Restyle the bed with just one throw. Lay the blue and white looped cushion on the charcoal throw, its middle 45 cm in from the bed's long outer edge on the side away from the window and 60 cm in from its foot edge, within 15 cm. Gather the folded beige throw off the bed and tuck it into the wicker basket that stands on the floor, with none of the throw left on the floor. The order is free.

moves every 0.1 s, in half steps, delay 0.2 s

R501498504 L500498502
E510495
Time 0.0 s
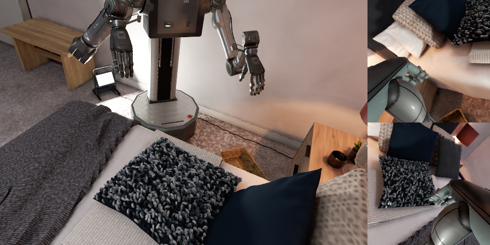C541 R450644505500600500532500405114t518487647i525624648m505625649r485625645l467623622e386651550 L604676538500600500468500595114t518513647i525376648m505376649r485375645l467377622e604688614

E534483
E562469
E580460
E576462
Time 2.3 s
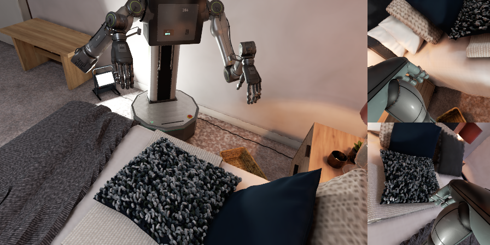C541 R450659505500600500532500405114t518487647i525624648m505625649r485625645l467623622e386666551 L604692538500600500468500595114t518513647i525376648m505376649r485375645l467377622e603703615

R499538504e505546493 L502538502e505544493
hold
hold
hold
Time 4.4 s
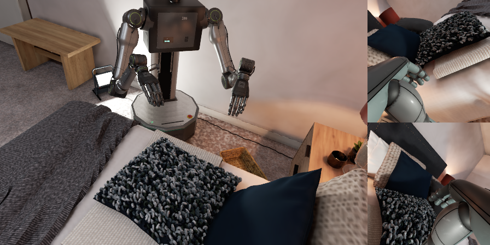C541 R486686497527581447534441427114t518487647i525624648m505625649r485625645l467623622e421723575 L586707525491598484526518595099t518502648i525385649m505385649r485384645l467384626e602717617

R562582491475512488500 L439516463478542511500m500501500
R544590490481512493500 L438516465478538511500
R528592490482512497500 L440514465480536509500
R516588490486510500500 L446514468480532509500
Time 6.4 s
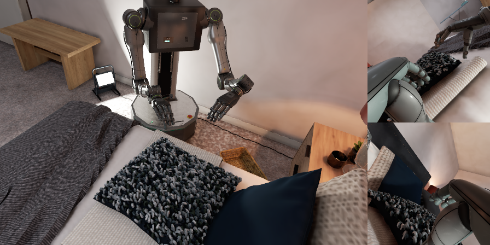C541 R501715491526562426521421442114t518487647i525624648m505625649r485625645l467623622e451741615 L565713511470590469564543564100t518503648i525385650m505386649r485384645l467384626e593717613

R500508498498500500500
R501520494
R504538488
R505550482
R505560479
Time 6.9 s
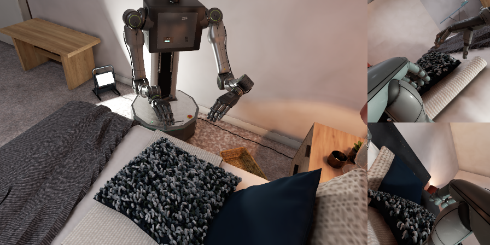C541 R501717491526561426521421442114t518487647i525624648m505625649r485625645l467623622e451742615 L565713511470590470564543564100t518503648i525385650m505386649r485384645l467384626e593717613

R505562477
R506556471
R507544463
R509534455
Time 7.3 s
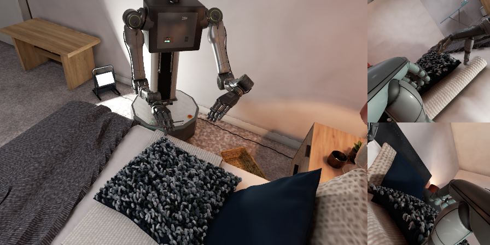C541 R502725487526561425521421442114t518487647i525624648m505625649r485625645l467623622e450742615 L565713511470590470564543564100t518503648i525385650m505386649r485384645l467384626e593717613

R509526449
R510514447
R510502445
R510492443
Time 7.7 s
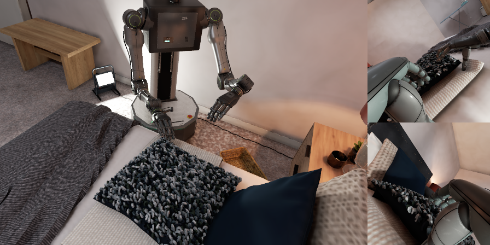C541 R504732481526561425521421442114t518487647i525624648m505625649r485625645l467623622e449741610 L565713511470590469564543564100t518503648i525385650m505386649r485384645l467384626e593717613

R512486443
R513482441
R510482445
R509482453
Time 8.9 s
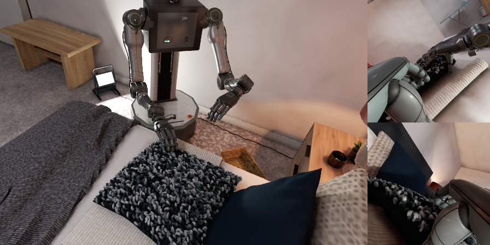C541 R507729462526562426520421441114t518485646i525624648m505625649r485625645l467623622e450734591 L565713511470590469564543564100t518503648i525385650m505386649r485384645l467384626e593717613

Rt499504501i500498500m500498500r500498500l500499501
Rt500502501i500495501m500495500r500495500l500497502
Rt499500500i500495501m500495500r500495500
R500500498t499501500i500494500m500495500r500495500l500497501
Rm500495500r500495500l500496502
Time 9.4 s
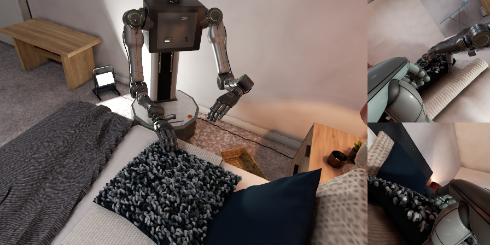C541 R507729462526562426520421441114t519485646i525620649m505621649r485621645l467621624e450734591 L565713511470590469564543564100t518503648i525385650m505386649r485384645l467384626e593717613

Rt499503501i500496500m500495500r500495500l500495502
R500500500i500495500m500495500r500495500l500495502
R500500500i500495500m500495500r500495500l500495502
Ri500496500m500495500r500495500l500495501
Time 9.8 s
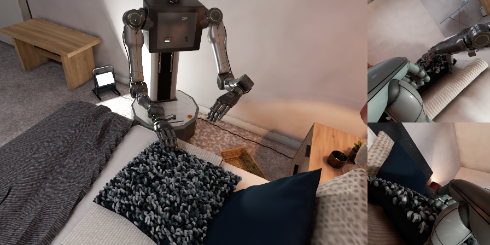C541 R507730462526562426520421441114t519483646i525614649m505616649r485615645l468612628e450734591 L565713511470590469564543564100t518503648i525385650m505386649r485384645l467384626e593717613

R500502500i500495500m500495500r500495500l499495501
Ri500495500m500495500r500495500l499497500
Ri500495500m500495500r500495500l499501499
Ri500495500m500495500r500495500l499503498
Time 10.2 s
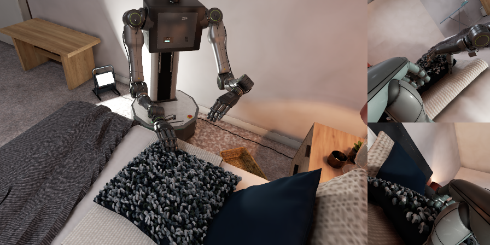C541 R507730462526562426520421442109t519483646i525607649m505612649r485608645l468600632e450734591 L565713511470590469564543564100t518503648i525385650m505386649r485384645l467384626e593717613

R498502498i500495500m500495500r500495500l499504498
Ri500495500m500495500r500495500l499504498
Ri500495500m500495500r500495500l499509498
Ri500495500m500495500r500495500
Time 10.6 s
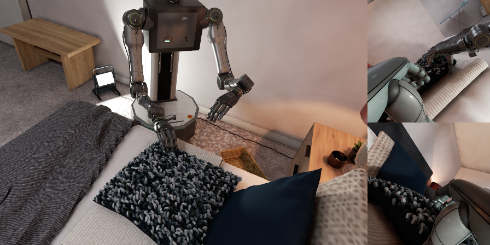C541 R507730462526562426520421442104t519483646i525601649m505609649r485605645l468598632e450734592 L565713511470590469564543564100t518503648i525385650m505386649r485384645l467384626e593717613

Ri500495500m500495500r500495500 L500498500
Ri500495500m500495500r500495500
Ri500495500m500495500r500495500
Ri500495500m500495500r500495500
Ri500495500m500495500r500495500
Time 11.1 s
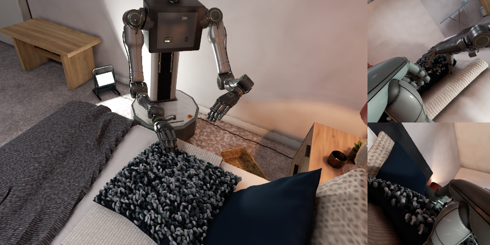C541 R507730462526562426520421442100t519483646i525595649m505606649r485601645l468605630e450734591 L565713511470590470564543564100t518503648i525385650m505386649r485384645l467384626e593717613

Ri500495500r500495500
R498502500500498500500i500495500m500495500
R498500500502498500500i500494500r500495500
R498490498504498503500i500494500m500495500
R498476498506498503500i500494499m500495499r500495500
R498450498508496503500i500493499m500495499r500495500
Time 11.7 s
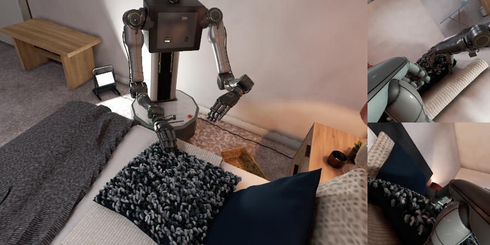C541 R508730462526561426520421442095t519483645i525588650m505603650r485599645l468605630e449734591 L565713511470590469564543564100t518503648i525385650m505386649r485384645l467384626e594717613

R500428498508494503500i500494500m500495500r500495499
R500408498510494503500m500495500r500495499
R500398500512492504500i500496500m500495500r500495500
R500392500513492506500i500495500m500495500r500495500
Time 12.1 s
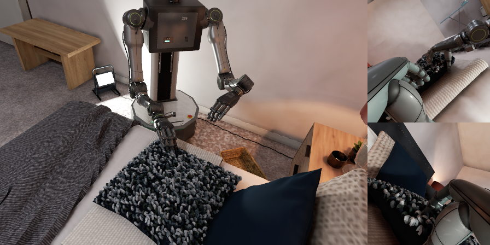C541 R507724462526565428522424439088t519483646i525580649m505598649r485594645l468605630e449732589 L565713511470590470564543564100t518503648i525385650m505386649r485384645l467384626e594717613

R500390500513490506500i500495500m500495500r500495500
R500388500511490506500i500495500m500495500r500495500
R500392502511490506500i500495500m500495500r500495500
R500408502509492505500i500495500m500495500r500495500
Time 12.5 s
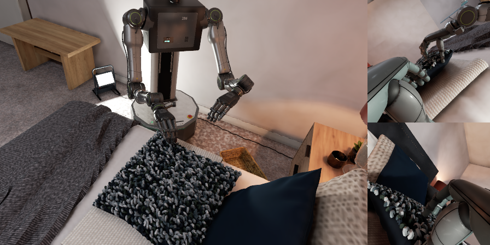C541 R507709462527570434526428435081t519484646i525575649m505592649r485587645l468605630e447728580 L565713511470590470564543564100t518503648i525385650m505386649r485384645l467384626e594717613

R500430502509492505500i500495500m500495500r500495500
R500456502508494503500i500494500m500495500r500495500
R500476502i500494500m500495500r500495500
Ri500494500m500495500r500495500
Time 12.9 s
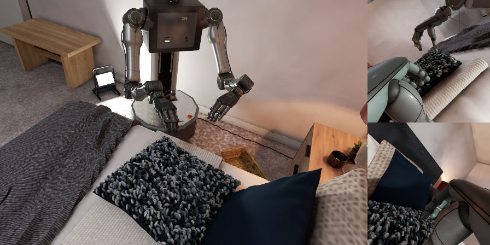C541 R507695462528574439531433433072t518487647i525568649m505585649r485581645l468605630e445721570 L565713511470590469564543564100t518503648i525385650m505386649r485384645l467384626e594717613

Rm500495500r500495500
R500496502m500495500r500495500
Rm500495500r500495500
Rm500495500r500495500
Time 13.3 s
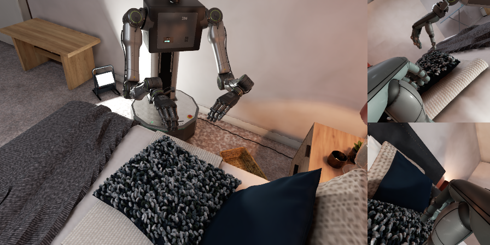C541 R507692462528576441533435432065t518487647i525562650m505578649r485574645l467605630e444719567 L565713511470590470564543564100t518503648i525385650m505386649r485384645l467384626e594717613

Rm500495500r500495500
Rm500495500r500495500
Rm500495500r500495500
Rm500494500r500495500
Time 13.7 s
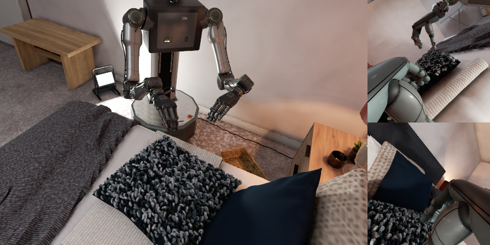C541 R507692462528576441533435432061t518487647i525561650m505572649r485568645l467605630e444719567 L565713511470590470564543564100t518503648i525385650m505386649r485384645l467384626e594717613

Rm500494500
Rm500494500
Rt500512503i499496499m500499499
Rt500525504i499490496m500497497l500501500
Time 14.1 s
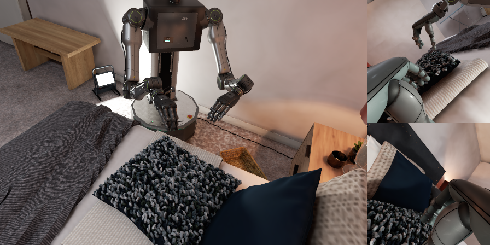C541 R507692462529576441533435432058t518487647i525561650m505565650r486562645l467605630e444719567 L565713511470590470564543564100t518503648i525385650m505386649r485384645l467384626e594717613

Rt500505500i500501500m500499500l500499500
Rt500497498l500497500
Rt500494498l500497500
Rt500502499l500497500
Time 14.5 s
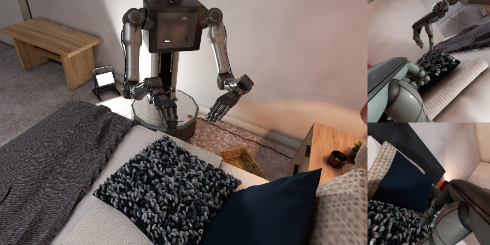C541 R507692462529576441533435432035t518504650i525554647m505561648r486562645l467605630e444719567 L565713511470590470564543564100t518503648i525385650m505386649r485384645l467384626e594717613

Rt500504500l500496500
Rt500505500
Rt500507500l500497499
Rt500507500l500497500
Rt500509500l500496500
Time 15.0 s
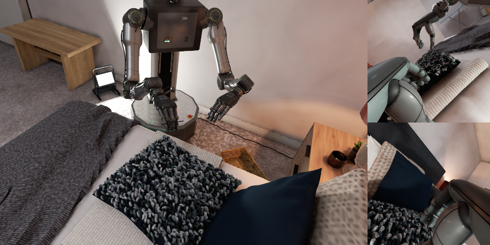C541 R507692462529576441533435432040t518503648i525561649m505561649r485562645l467598630e444719567 L565713511470590470564543564100t518503648i525385650m505386649r485384645l467384626e594717613

Rt500509500l500495500
Rt500511500
Rt500511500l500496500
Rt500511500l500495500
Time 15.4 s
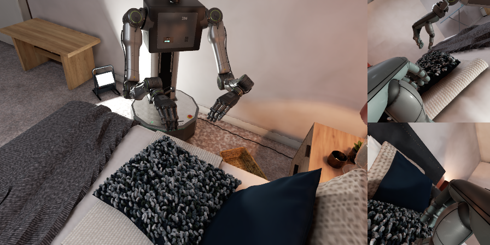C541 R507692462529576441533435432029t518514648i525561649m505561649r485562645l467593630e444719567 L565713511470590470564543564100t518503648i525385650m505386649r485384645l467384626e594717613

Rt500511500l500495500
Rt500510500l500495500
Rt500509500l500495500
Rt500508500l501495500
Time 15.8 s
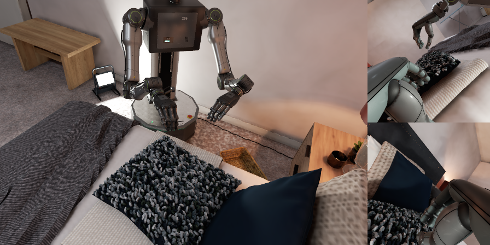C541 R507692462529576441533435432015t518528648i525561649m505561649r485562645l467587630e444719567 L565713511470590470564543564100t518503648i525385650m505386649r485384645l467384626e594717613

Rt500507500l501495500
Rt500507500l500495500
R499498504t500506500i500507500m500507500r500508500l500491500
R498498516496502501500t499500500i500513501m500511500r500511500l500495500
